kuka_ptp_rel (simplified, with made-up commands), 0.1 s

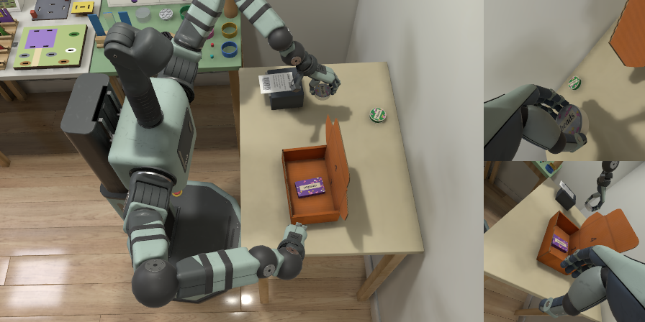R joints 155 50 18 111 21 -44 -100, 436 -235 961, 1 1 -100, 18 98 1, 55, tips 13 6 105, 17 73 105, 4 74 106, -10 74 102. L joints 153 38 21 122 40 8 -15, 498 280 941, 1 1 -100, -99 -15 -1, 47, tips 13 -12 104, 18 -71 105, 3 -72 105, -10 -67 102. Torso joints 656. Base. Camera 422 -620 2155, -11 46 -88, 99 12 -5

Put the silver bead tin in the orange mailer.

R: PTP_REL {A1 -0.10, A2 -0.03, A3 0.02, A4 -0.09, A5 -0.04, A6 -0.03, A7 -0.01}
R: GRIP(55.1)
L: PTP_REL {A1 0.61, A2 -0.99, A3 1.05, A4 3.88, A5 0.04, A6 1.61, A7 2.31}
L: GRIP(32.2)
